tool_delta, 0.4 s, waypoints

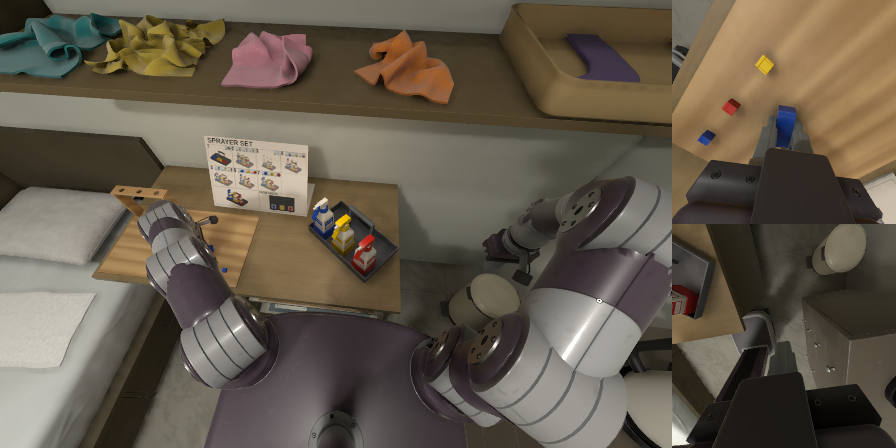R 404 624 278, 0 100 1, 99 0 -11, 0. L -507 888 463, 0 100 0, -44 0 90, 22. Base. Camera 916, 0 84 55, 100 0 0

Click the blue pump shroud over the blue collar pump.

R500500500500500500501 L502496478500500502478 B500500500
